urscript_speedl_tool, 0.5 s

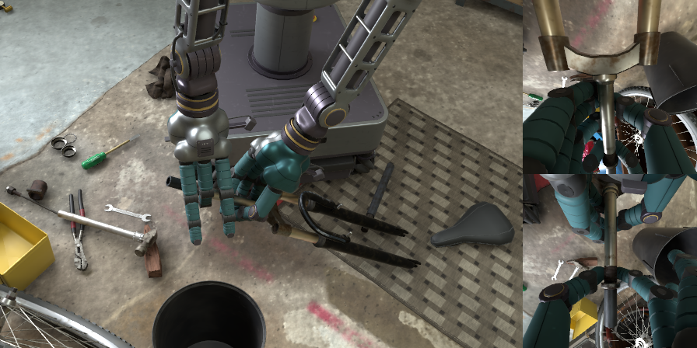R -68 1024 808, 3 99 -15, 26 -15 -95, 13, tips 0 -22 231, 37 125 232, 0 19 233, -37 134 229. L 25 1103 816, -48 86 -18, 18 -11 -98, 0, tips 0 9 230, 37 -5 232, 0 -13 235, -37 0 232. Camera 1402, 5 76 65, 100 -7 0

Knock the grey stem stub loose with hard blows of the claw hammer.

speedl(in_tool([0.000, 0.000, 0.000, 0.00, 0.00, 0.00]), a=5) # right
rq_move(255) # right
set_thumb([0.000, 0.000, 0.000]) # right
set_index([0.000, 0.000, 0.000]) # right
set_middle([0.000, 0.000, 0.000]) # right
set_ring([0.000, 0.000, 0.000]) # right
speedl(in_tool([0.000, 0.001, 0.000, 0.00, 0.00, 0.00]), a=5) # left
rq_move(191) # left
set_thumb([0.000, 0.093, 0.018]) # left
set_index([0.000, -0.072, 0.011]) # left
set_middle([0.000, -0.087, 0.012]) # left
set_ring([0.000, -0.078, 0.008]) # left
